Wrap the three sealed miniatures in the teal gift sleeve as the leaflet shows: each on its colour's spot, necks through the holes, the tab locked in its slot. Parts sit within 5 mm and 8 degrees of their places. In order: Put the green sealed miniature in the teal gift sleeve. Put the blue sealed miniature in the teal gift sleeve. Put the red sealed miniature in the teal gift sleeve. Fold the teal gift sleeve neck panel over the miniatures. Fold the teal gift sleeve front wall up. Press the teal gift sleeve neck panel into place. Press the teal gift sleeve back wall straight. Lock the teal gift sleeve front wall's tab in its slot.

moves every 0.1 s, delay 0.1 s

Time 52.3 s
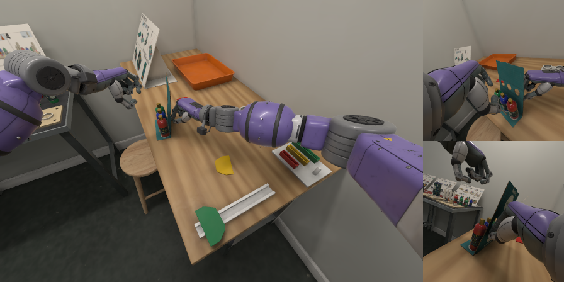C548 R467597364437575519451443566000t515542624i517553626m506544568r490541560e572559302 L445571358535591521489526404014t517474607i517432608m506457574r490460566e394552259 E489548

R495501498
R495501498
R495500498
hold
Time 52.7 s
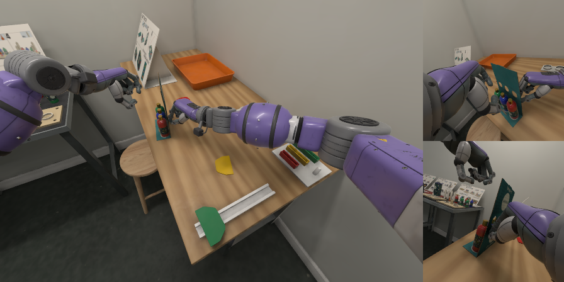C548 R465597363437575518451443566000t515542624i517553626m506544568r490541560e570560302 L445571358535591521489526404014t517474607i517432608m506457574r490460566e394552259 E489548

hold
R500500500
Rt501503498
Ri501498499
Rt500503498
Rt500503499
hold
Ri500497499 Lt500500501i499499502
Lt501505508i498493510
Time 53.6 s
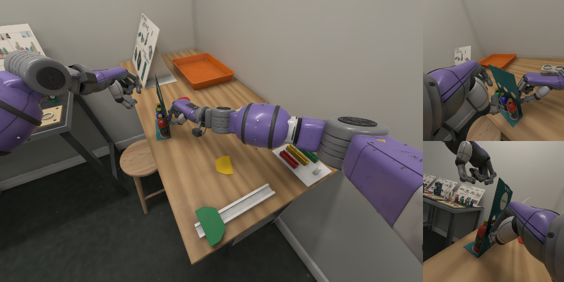C548 R464597362437575519451443566000t515542623i518553625m506544568r490541560e570560302 L445571358535591521489526404015t517474607i517432608m506457574r490460566e394552259 E489548

Lt501518516i497479516
Lt500530515i499472513
Lt500530508i500473505
Lt498520501i501485500
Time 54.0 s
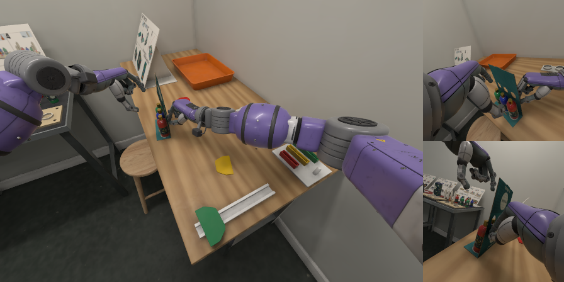C548 R464597362437575518451443566000t515542623i517553625m506544568r490541560e570560302 L445571358535591521489526404059t518503625i515401625m506457574r490460566e394552259 E489548

Rt500504499 Lt498509499i501493499
Lt498503499
hold
L501499500501501501500t499494501i499505501
L502497499502503503500t500489501i500510502
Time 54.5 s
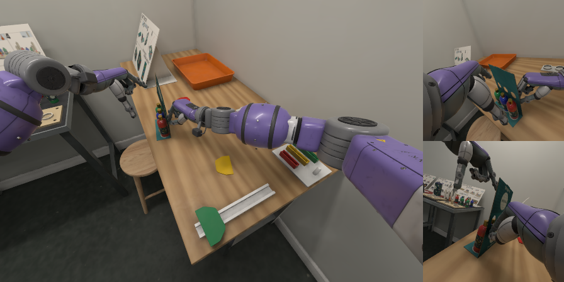C548 R464597362437575518451443566000t515542624i517553625m506544568r490541560e570560302 L445571358535591521489526404069t515510624i515396624m506457574r490460566e394552259 E489548

L503495497504505506500t500488501i500511501
L504492495506508509500t500488500i500513500
L505491494507510510500t500488500i500512500
L505490493507510511500t500488500i500512500
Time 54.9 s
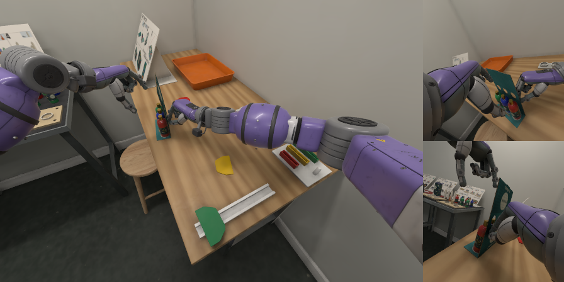C548 R464597362437575519451443566000t515542624i517553625m506544568r490541560e570560302 L446568356526593525475532409045t515494624i515412625m506457574r490460566e394550258 E489548

L506490493507511512500t500487500i500513500
L506489493508511512500t500489500i500512500
L506489493508511512500t500491500i500505500
Rt500503499 L506490493507511512500t500499500i500505500
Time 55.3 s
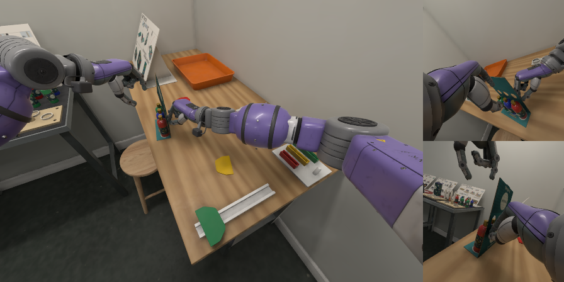C548 R464597362437575518451443566000t515542624i517553625m506544568r490541560e570560302 L448563354514593533455536418024t515480625i515426625m506457574r490460566e392548257 E489548

L506491494507511512500t500498500
L507492495508511512500
L508493496508511512500t500492499i500507499m500500498r500500499
L509495498507511511500t500499500i500501500m500500501r500500501
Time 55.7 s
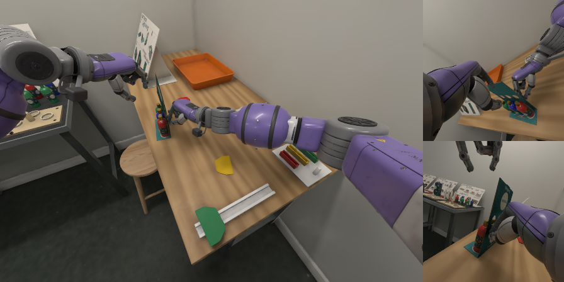C548 R464597362437575518451443566000t515542624i517553625m506544568r490541560e570560302 L451560352504591542437535431019t515477624i515430625m506457573r490460565e392546258 E489548

L510497499507512512500t499500500i500499500m500500501r500500501
L511499500507511512500t500502500
L512500501508511512500
L512501502508511512500
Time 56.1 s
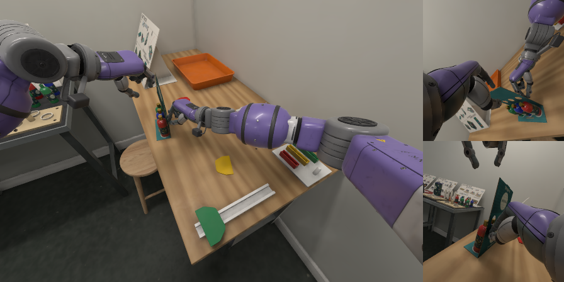C548 R464597362437575519451443566000t515542624i517553625m506544568r490541560e570560302 L455559352496585552421529447019t515477624i515429625m506457574r490460566e393545260 E489548

L512501503507511511500
L512501504507511511500
L510502503506509509500
L507502502505506507500
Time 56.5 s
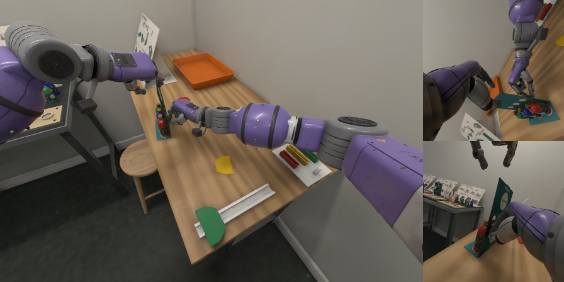C548 R464597362437575519451443566000t515542624i517553625m506544568r490541560e570560302 L460559354492578562410520462019t515477624i515429625m506457574r490460566e395545262 E489548

L504501501503503504500
hold
hold
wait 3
L499506504t500495500i500504500
